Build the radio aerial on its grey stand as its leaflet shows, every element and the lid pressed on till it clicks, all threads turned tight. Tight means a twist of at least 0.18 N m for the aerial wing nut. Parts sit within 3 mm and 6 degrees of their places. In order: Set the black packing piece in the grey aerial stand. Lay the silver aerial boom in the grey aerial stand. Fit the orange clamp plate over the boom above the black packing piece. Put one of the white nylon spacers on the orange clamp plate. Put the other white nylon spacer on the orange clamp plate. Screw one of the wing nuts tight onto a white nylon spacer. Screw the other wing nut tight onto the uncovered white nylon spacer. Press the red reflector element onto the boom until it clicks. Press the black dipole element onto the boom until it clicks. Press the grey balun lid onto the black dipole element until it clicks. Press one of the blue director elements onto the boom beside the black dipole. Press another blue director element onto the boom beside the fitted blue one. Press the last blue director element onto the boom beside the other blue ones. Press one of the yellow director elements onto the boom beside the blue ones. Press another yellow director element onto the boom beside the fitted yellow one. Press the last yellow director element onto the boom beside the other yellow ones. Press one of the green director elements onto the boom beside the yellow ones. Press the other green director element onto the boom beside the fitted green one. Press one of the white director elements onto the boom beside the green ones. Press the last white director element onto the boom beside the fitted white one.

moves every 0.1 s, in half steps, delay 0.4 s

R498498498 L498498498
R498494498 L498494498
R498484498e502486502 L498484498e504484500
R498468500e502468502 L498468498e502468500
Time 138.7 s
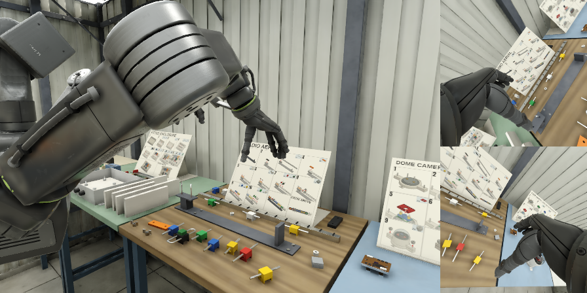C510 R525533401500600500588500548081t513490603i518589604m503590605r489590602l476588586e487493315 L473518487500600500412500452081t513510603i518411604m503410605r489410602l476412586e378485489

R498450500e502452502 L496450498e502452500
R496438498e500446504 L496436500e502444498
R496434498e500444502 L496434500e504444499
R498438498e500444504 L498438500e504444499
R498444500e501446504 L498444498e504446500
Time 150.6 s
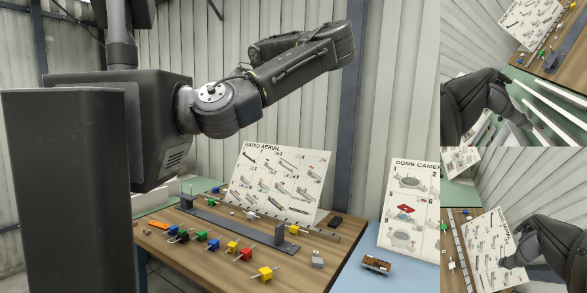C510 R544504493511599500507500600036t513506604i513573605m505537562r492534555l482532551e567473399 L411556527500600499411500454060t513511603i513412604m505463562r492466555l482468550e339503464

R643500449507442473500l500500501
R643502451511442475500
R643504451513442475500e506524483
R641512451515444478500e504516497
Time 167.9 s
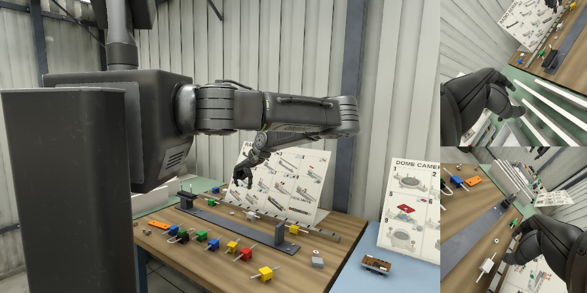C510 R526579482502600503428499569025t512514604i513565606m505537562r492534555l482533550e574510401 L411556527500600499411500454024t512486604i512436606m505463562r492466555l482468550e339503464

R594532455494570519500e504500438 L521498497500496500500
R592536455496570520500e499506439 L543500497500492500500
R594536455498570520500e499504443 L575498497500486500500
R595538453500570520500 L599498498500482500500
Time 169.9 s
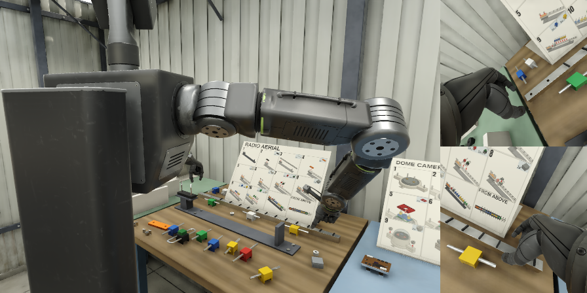C510 R583604456469591526565500576025t512514604i513565606m505537562r492534555l482533550e575514371 L475595544500600499433499425024t512486604i512436606m505463562r492466555l482468550e402523490

L494504499502498500500
hold
hold
hold
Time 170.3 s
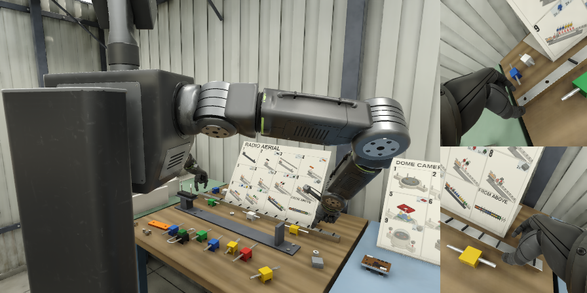C510 R583604456469591526565500576025t512514604i513565606m505537562r492534555l482533550e575514371 L478603546500600499434500425024t512486604i512436606m505464562r492466555l482468550e407528488

hold
hold
hold
R494498499 L494498497
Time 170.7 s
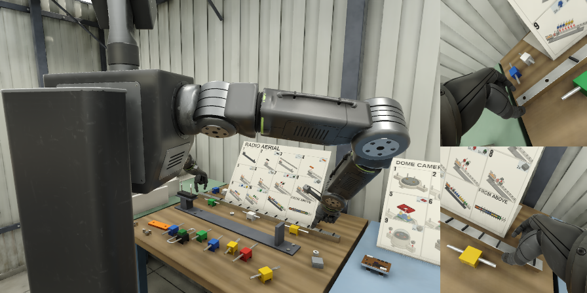C510 R583604456469591526565500576025t512514604i513565606m505537562r492534555l482533550e575514371 L477604546500600500435500424024t512486604i512436606m505464562r492466555l482468550e407528488

hold
hold
R496500500
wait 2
R496512498500500498500t501502500i500498500 L498512498t500498500i500503500
R495526495t501505500i500494500 L498526498t500495500i500506500
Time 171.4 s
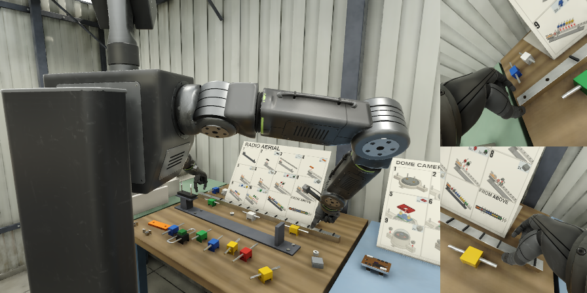C510 R583604456469591526565500576025t512514604i513565606m505537562r492534555l482533550e575514371 L477604546500600500435500424024t512486604i512436606m505463562r492466555l482468550e407528488

R495534495t500505500 L498534498500502500500t500495500i500506500
R496530498t500505500i500494500 L498530500t500495500i500506500
R498518500t500504500i500494500 L498518498t500496500i500507500
R498508498t500504500i500494500 Lt500496500i500507500
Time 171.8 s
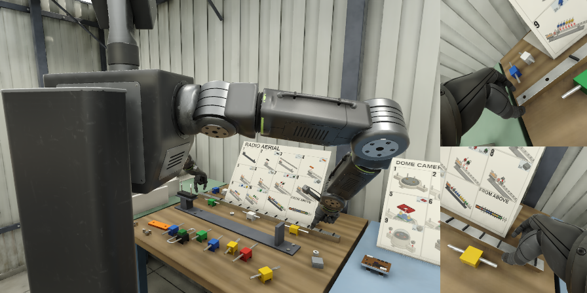C510 R582606456469591526565500576022t513515604i513563606m505537562r492534555l482533550e575515372 L477606546500600500435500424021t512484604i512438606m505464562r492466555l482468550e408529488

Rt500504500i500494500 Lt500496500i500507500
Rt500504500i500494500 Lt500496500i500502499
Rt500504500i501493500 Lt501500500i500502499
Rt500502500i501495499 Lt501493498i502509497r500500499l500500499
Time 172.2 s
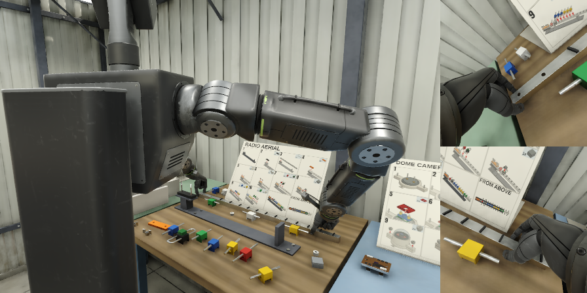C510 R582610456469591526565500576013t513521604i513555606m505537562r492534555l482533550e574518373 L477610547500600500434500425012t512479604i513446606m505464562r492466555l482468550e410532486

Rt501509497i502489496m500500499r500500499l500500499 Lt501487496i503516495m500500497r500500497l501500498
Rt501517495i502484493m500500497r500500497l500500498 Lt501482494i503520493
Rt502519494i503483493l501500498 Li503518493l501499498
Rt502520494i503482493m500500497l501500498 Lm500500497r500500498l501500498
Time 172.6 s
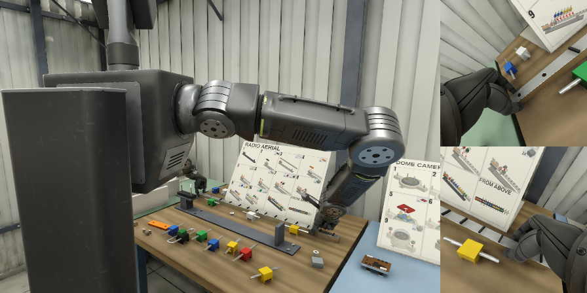C510 R582610456469592526565500576010t513522605i513551606m505537562r492534555l482533550e574518373 L477610547500600500434500425009t513477604i513449605m505463562r492466555l482468550e410532486

Ri503483493m500500497r500500498l501500498 Lt502482494r500500498
R496488500r499500498 L499490496m500500497r500500498l500500498
R496472500m500500497r499500498l500500498 L499472496
R494450497 L497450494i500518492m500500497r500500498l500500498
R491432491i503482493m500500498r500500498l500500498 L491432489
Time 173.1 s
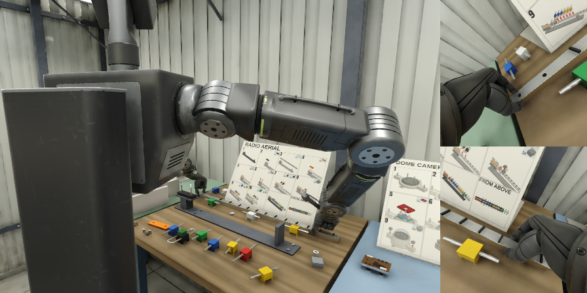C510 R582610456470592526565500576008t513523604i513550605m505537558r492534552l483533548e574518373 L477610547500600500434500425008t513477604i516450606m505463558r492466552l483467547e410532486

R482420480502500500500m500500498r500501498 L485418478e449444520
R474412467 L476408467i503517493m500499498r500499498l500499499e435436518
R467406456m500501498l500501498 L469404456e426434513
R464404453e476456420 L464402451e425438507
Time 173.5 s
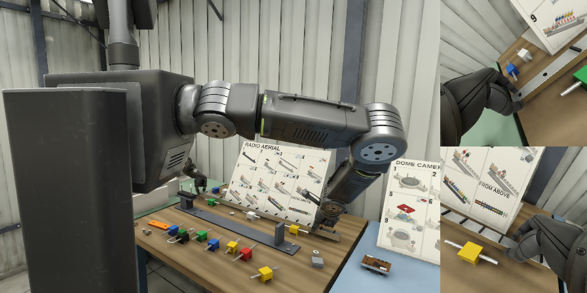C510 R582605456470592526565500576008t513523605i513550606m505537555r491534550l482533546e575513370 L477605546500600500434500425008t513477604i513450605m505463555r492467550l482467545e406528488

R460406449r500501499 L460406447e425446501
R457416442 L457414440e424450495
R450432431 L450432431e427460491
R445452425 L445452423e421470484
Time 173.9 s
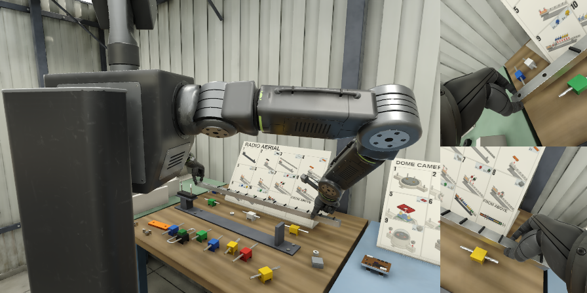C510 R579590450470591527566499576008t513523605i513550606m505538553r492534548l482533544e572505358 L473590541500600501434501425008t513477604i513450605m505462553r492466548l482466544e393517491

R443474422 L443474422e428484481
R448488429r500501499l500501500 L449488427e442490483
R459496444 L459496442
R470500462 L471500460
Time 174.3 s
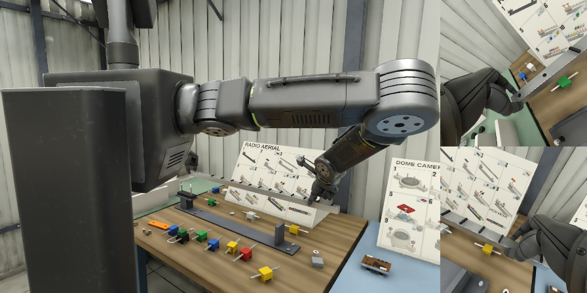C510 R571576440470591527565499576009t513524605i513551606m505538553r492535548l482534543e565498344 L466576531500600501434501425008t513477604i513450605m505462553r492466548l482466544e380509490

R483500478 L483500476
hold
hold
hold
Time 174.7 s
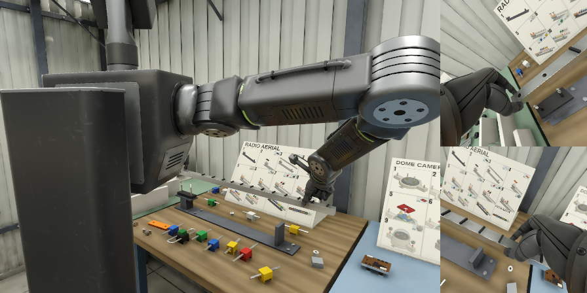C510 R563574429470591527565499576009t513524605i513551606m505538553r492536547l482535543e558495335 L458574519500600501434501425008t513477604i513450605m505462553r492466548l482466544e370508487

hold
R496498498
hold
hold
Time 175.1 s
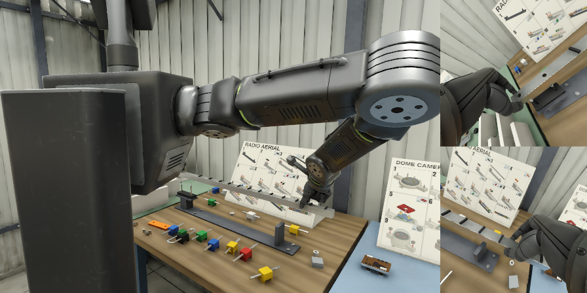C510 R562574427470591527565500576009t513524605i513551606m505538553r492536547l482535543e557494334 L457574517500600500434500425008t513477604i513450605m505462553r492466548l482466544e369508486

hold
R498506500 L500506500
R500514500 L500514500
R500520502 L502522500
R500520502 L502524502
R500518502 L500520502
R498516500 L500516500
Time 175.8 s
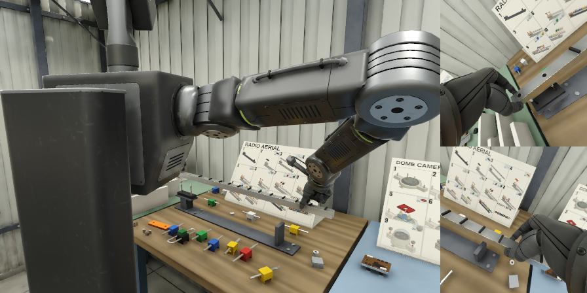C510 R562575427470591527565500576009t513524605i513551606m505538553r492536547l482535543e557495334 L457575518500600500434500425008t513477604i513450605m505462553r492466548l482466544e370509486

R498512498 L498512498
R496510498 L498510498
R498508498 L498508498
R498508500 L498508498
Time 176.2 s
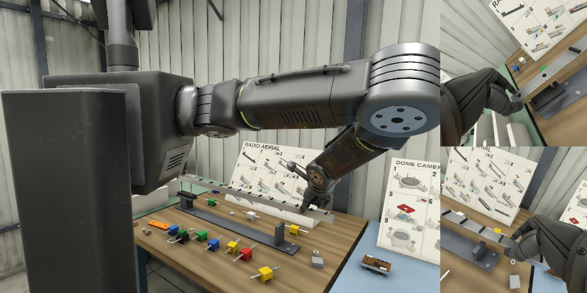C510 R562579427469591527565500576009t512524605i513551606m505538553r492536547l482535543e558498335 L457579518500600500434500425008t512477604i513450605m505462553r492466548l482466544e371511487

R498504500
hold
hold
hold
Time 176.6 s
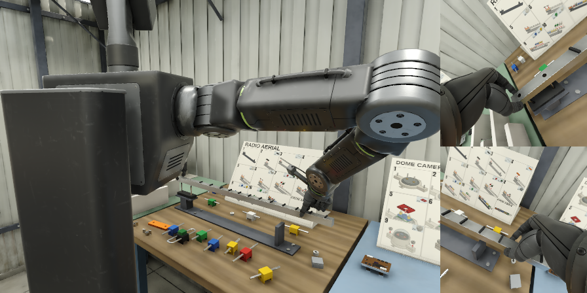C510 R562581427469591527565499576009t512524605i513551606m505538553r492536547l482535543e559500335 L457581518500600500434500425008t512477604i513450605m505462553r492466548l482466544e371512487

R496506498 L498506498
R498516500 L498516498
R498526500 L498528498
R498532500 L498534498t503482494r500499499l500499499
R496536498 L498536498
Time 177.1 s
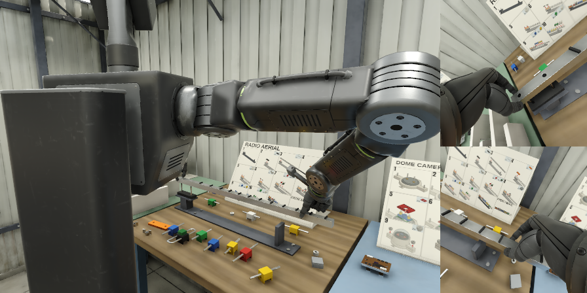C510 R562582427470591527565500576009t512524605i513551606m505538553r492536547l482535543e559501335 L457581518500600500434500425008t512477604i513450605m505462553r492466548l482466544e371513487

R496534498t504519493i503482493 L498534498
R496528500 L496528498
R498520500 L498520498
R498512500 L498514498
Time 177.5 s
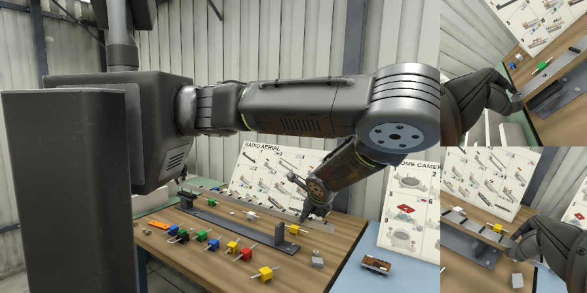C510 R562587427469591527565499576009t512524605i513551606m505538553r492536547l482535543e560505336 L457587518500600500434500425008t513477604i513450605m505462553r492465547l482465543e372516487

R498508498 L498508498
L498504498
hold
hold
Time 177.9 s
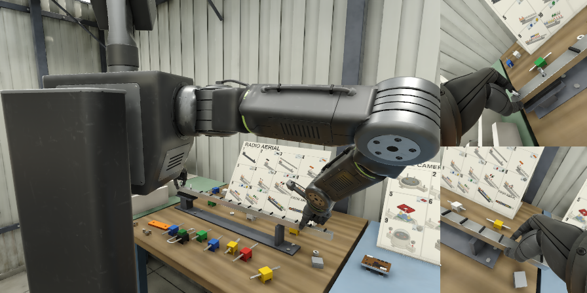C510 R562591427469591527565499576008t513524604i513551606m505538553r492536547l482535543e560508337 L457591518500600500434500425008t513477604i513450605m505462553r492465547l482465543e373519486

hold
Re510486513
Re517476522
Re521472527
Re520470531 Le500498500
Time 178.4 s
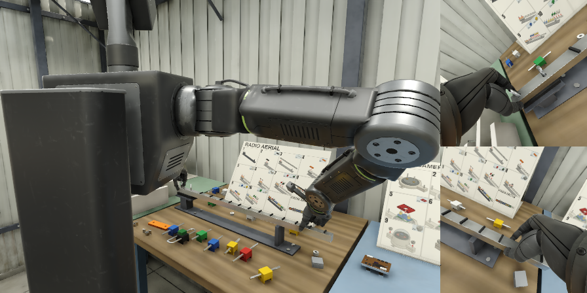C510 R562592427470591527565499576008t513524604i513551606m505538553r492536547l482535543e560509337 L457592518500600500434500425008t513477604i513450605m505462553r492465547l482465543e373519486

Re518470531
Re518472532
R496500500t502516495i503484494e518474534 Lt503485496i503514495r499499500
Rt501507498i501493498 Lt501494498i501506498r500499500
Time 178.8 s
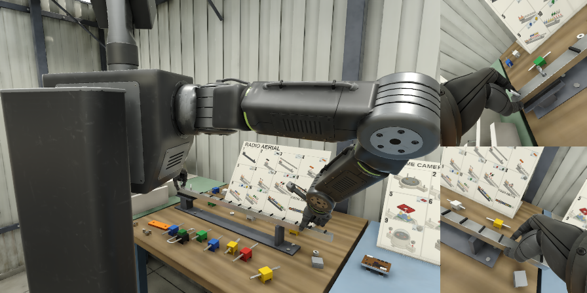C510 R563592427470591527565499576008t513524604i513551606m505538553r492536547l482535543e563504340 L457592518500600500434500425008t513477604i513450605m505462553r492465547l482465543e373519486

R496498500t500499500i500501500 Lt500501500i499500500r500501500
Rt500499500 L498498498i499499500r500501500
Rt501499500i500502500 Lt500501500i500498500
Rt501498500i500502500 Lt500502500i500498500
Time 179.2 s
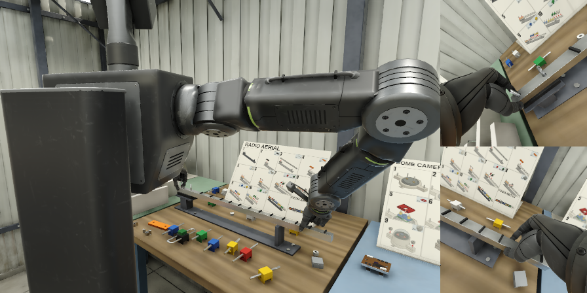C510 R562592427470591527565499576008t513524604i513551606m505538553r492536547l482535543e566499345 L457592518500600500434500425008t513477604i514450605m505462553r492464547l482465543e373519486

Rt500496500i499505500 Lt500504500i499495500m500500501
Rt500492500i500510499m500501503r500500501l500499503 Lt500509500i499488500m500500503r500500502l501502502
Rt500494500m500499506r500498505 Lt500513500i500484499m500501503r500501505l500502505
Rt499498500m500498507r500499504l501498505 Lt500509500m500501506r500501504l500501503
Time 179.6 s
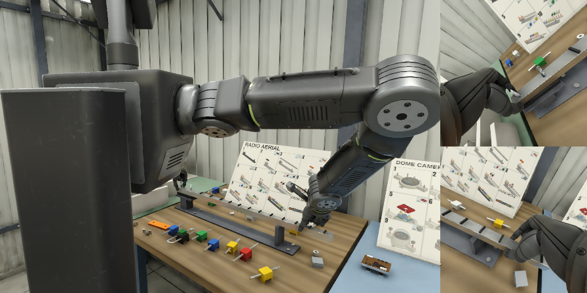C510 R562592427469591527565500576012t513521604i513553606m505538553r492536547l482535543e566499346 L457592518500600500434500425012t513479604i513447606m505462553r492465547l482465543e373519486

Ri500502500m500498506r500497504 Lt500504500i500493500m500501506l500500502
Rm500499504r500499504l500500502 Li500498500m500500505r500500502l500500501
Rr500499504l500500502 Lm500500503
Ll500500501
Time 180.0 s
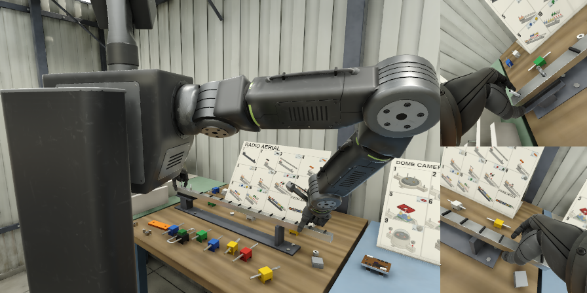C510 R562592427469591527565500576023t513515604i513563605m506537558r492535551l482533546e566499346 L457592518500600500434500425030t512490604i513432605m505463556r492466551l482467546e373519486

Lm500500501r500500502l501500501
Ll501500501
R498498498 Lr500500502l500500501
R498482498 L498484498l500500502
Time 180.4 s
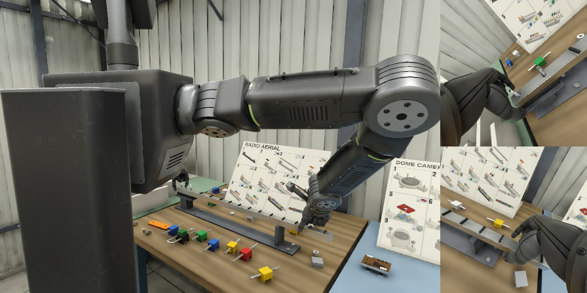C510 R562592427469591527565500576021t512516604i513563605m505536562r492533555l482533550e566499346 L457592518500600500434500425031t512491604i513431605m505464562r492466554l482467548e373519486

R498464498 L498466498
R502452500500488500500 L498444498e494464503
R506452501500474500500 L496432498
R512466503500456500500 L495422491500494500500
R517482506500442500500 L493420479500486500500
R519492506500432500500 L484458448500482500500
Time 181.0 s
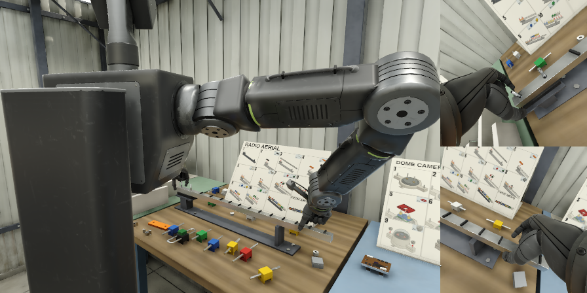C510 R562589427470591527565499576021t512516604i513563605m505536562r492533555l482533550e565495345 L457589518500600500434500425031t512491604i513431605m505464562r492466555l482467550e372516487

R519498506500428500500 L472510416500482500500
R519498506500428500500 L465556393500486500500e474538485
R517498506500428500500 L462574384
R517500506500428500500 L462580382498494500500
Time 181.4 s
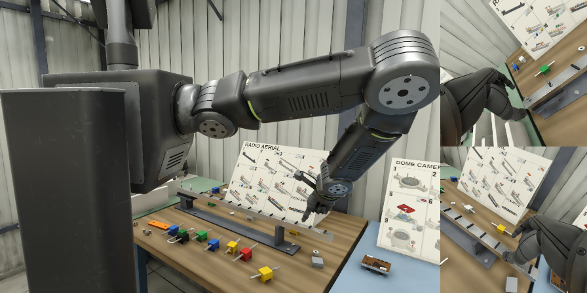C510 R565583428464591517543500590021t512516604i513563605m505536562r492533555l482533550e566490349 L457576516500600500438500422031t512491604i513431605m505463562r492466555l482467550e369510486

R519504506500428500500 L462580382498494500500
R519518506500430500500 L464578389e491562479
R517532506500430500500 L467574393500496500500
R516552504498430500500 L473568412
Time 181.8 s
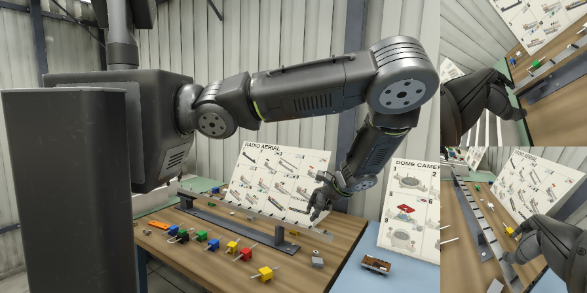C510 R568583429460592500500500600021t512516604i513563605m505536562r492533555l482533550e570493357 L451584498500600501444501417031t512491604i513430605m505463562r492466555l482467550e365518483

R515568506498430500500 L478564431500498500500
R513576506498436498500e504600577 L485554458
R511578505500444498500 L491544479
R502570500500462498500 L495528493
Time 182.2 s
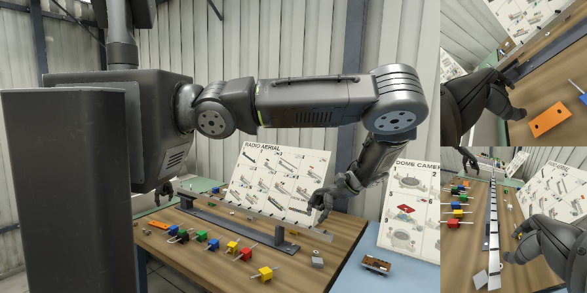C510 R572587429463591484459499591021t512516604i513563605m505536562r492533555l482533550e574507365 L445598479500600501447501415031t512491604i513430605m505463562r492466555l482467550e363529479

R493560491500478498500
R484542482
R479524475 L498500498
R482510480
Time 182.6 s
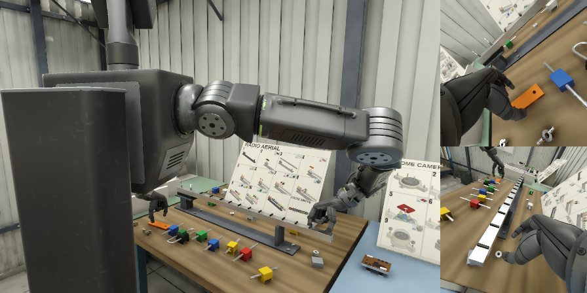C510 R575600430472591471428500570021t512516604i513563605m505536562r492533555l482533550e574522377 L443607472500600501447501415031t512491604i513430605m505463562r492466555l482467550e364535477

R488504486
hold
hold
hold
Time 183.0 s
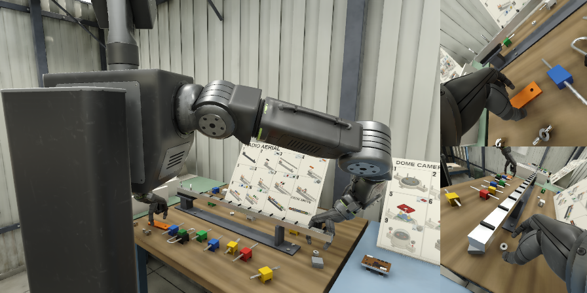C510 R573608427474592469424500565021t512516604i513563605m505536562r492533555l482533550e573524377 L443608472500600500447500415031t512491604i513430605m505463562r492466555l482467550e364536476

hold
L498506500t500498500i500502500
L500516502t500495500i500505500
L500520502498498500500t500495500i500505500
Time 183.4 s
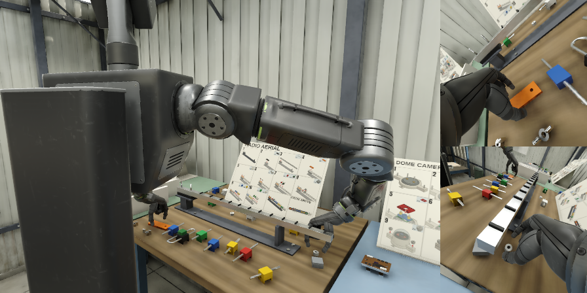C510 R572608426474592470424500565021t512516604i513563605m505536562r492533555l482533550e573524376 L443608472500600500447500415031t512491604i513430605m505463562r492466555l482467550e364536477

L500518500t500495500i500505500
L498512500t500496500i500505500
Lt500496500
Lt500496500i500504500
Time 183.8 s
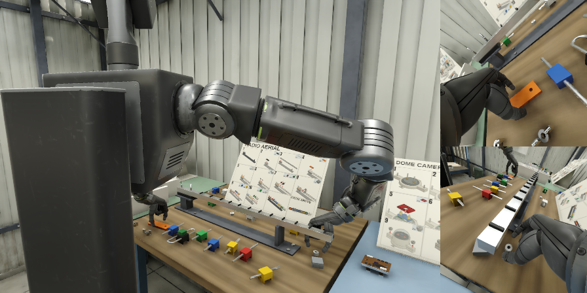C510 R572608426474592470424500565021t512516604i513563605m505536562r492533555l482533550e573524376 L443610473500600500447500415026t513487604i513434605m505463562r492466555l482467550e365537476

Lt500496500i500504500
Lt500496500i500504500
Lt500496500i500505500
Lt500501500i500501500
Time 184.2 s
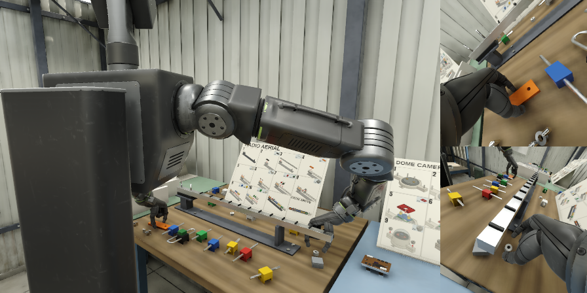C510 R572608426474592470424500565021t512516604i513563605m505536562r492533555l482533550e573524376 L444612473500600500448500415019t513483604i513438605m505464562r492466555l482467550e365537476

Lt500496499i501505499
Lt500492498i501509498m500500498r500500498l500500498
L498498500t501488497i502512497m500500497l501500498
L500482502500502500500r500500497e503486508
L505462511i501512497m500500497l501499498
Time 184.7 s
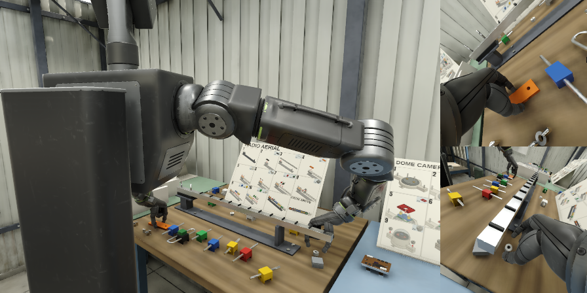C510 R572608426474592470424500565021t512516604i513563605m505536562r492533555l482533550e573524376 L444612473500600500448500415016t513481604i513440605m505464562r492466555l482467550e365537476

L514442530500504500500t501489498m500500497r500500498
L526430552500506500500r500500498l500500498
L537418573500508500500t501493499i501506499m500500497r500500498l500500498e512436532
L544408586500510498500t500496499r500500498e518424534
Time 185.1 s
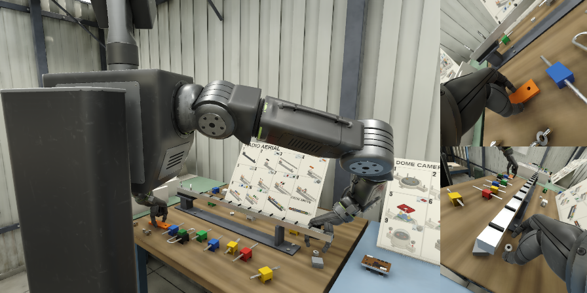C510 R572608426474592470424500565021t512516604i513563605m505536562r492533555l482533550e573524376 L444609473500600500447500415014t513479604i513441605m505463559r492466553l483467548e365536477

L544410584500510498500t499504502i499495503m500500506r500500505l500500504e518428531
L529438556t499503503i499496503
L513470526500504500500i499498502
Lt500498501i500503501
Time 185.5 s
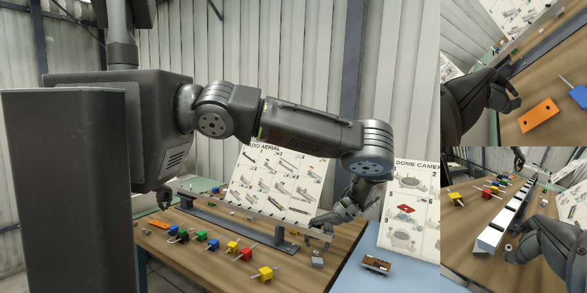C510 R572608426474592470424500565021t512516604i513563605m505536562r492533555l482533550e573524376 L450596485500600500444500417000t514467602i514454602m506463555r492466550l482467545e367526482

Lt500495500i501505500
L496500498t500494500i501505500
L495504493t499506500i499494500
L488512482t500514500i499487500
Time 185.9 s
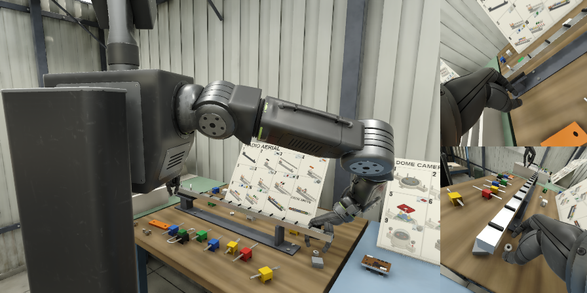C510 R572608426474592470424500565021t512516604i513563605m505536562r492533555l482533550e573524376 L454588492500600499441500419001t513470605i513451606m506464562r492466556l482467550e368520484

L478526467500498500500t500519500i499482500
L470538452t500519500i499482500
L463548439500496500500
L458554430502496500500e481542477
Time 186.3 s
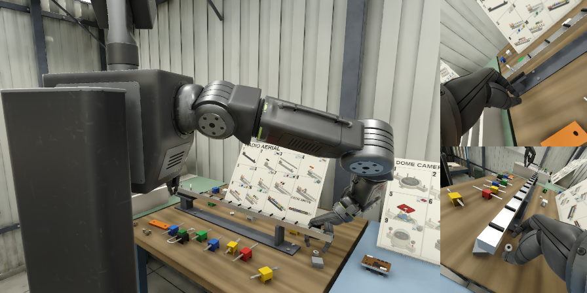C510 R572608426474592470424500565021t512516604i513563605m505536562r492533555l482533550e573524376 L453589491500600499441500419004t513472605i513448606m506463562r492466556l482467550e368520484

L460558435e485542478
L466558447500496500500e489540478
L478552465e496534483
L488544480e501524490
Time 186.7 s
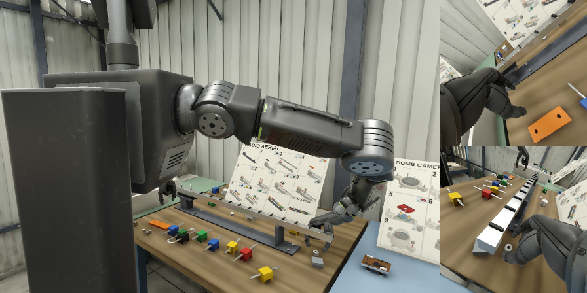C510 R572608426474592470424500565021t512516604i513563605m505536562r492533555l482533550e573524376 L448597482500600500443500418030t512490605i512431606m506463562r492466556l482467550e364527481

L495530491
hold
hold
L498500500
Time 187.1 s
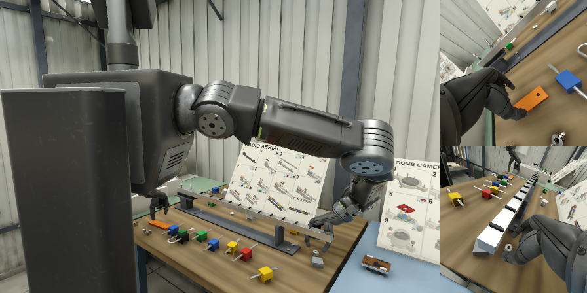C510 R572608426474592470424500565021t512516604i513563605m505536562r492533555l482533550e573524376 L443606475500600500444500417032t512491605i512431606m506463562r492466556l482467550e363533477

hold
hold
hold
hold
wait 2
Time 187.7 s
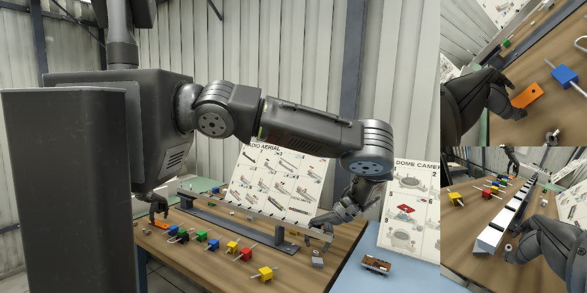C510 R572608426474592470424500565021t512516604i513563605m505536562r492533555l482533550e573524376 L443608475500600500444500417032t512491605i512431606m506463562r492466556l482467550e364534477

L498500500
L500500502
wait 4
L499508494t500496500i500504500
L499516490502500498500
L499520490t500496500
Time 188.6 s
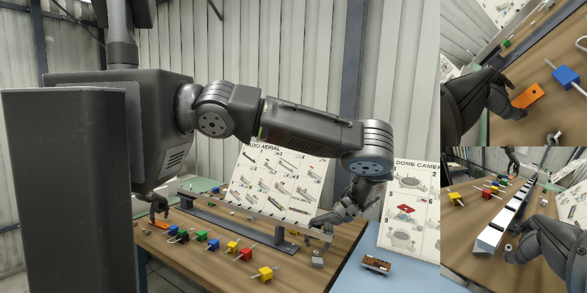C510 R572608426474592470424500565021t512516604i513563605m505536562r492533555l482533550e573524376 L444608475500600500444500417032t512491605i512431606m506463562r492466556l482467550e364534477

L499518494t500496500i500506500
Lt500496500i500506500
Lt500496500i500507500
Lt500495500i500507500
Li500507499
